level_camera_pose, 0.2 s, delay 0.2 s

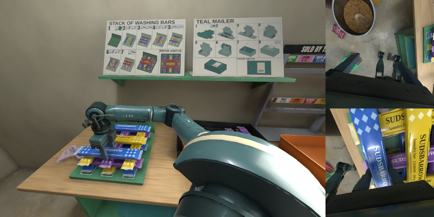R -246 396 358, -1 100 0, 9 0 100, 47. L -454 146 -53, 0 100 0, 57 0 82, 110. Base. Head -55 26. Camera 507, 0 44 90, 100 0 0
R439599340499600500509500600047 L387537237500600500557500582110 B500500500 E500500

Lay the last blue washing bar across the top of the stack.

R439602340499600500509500600059
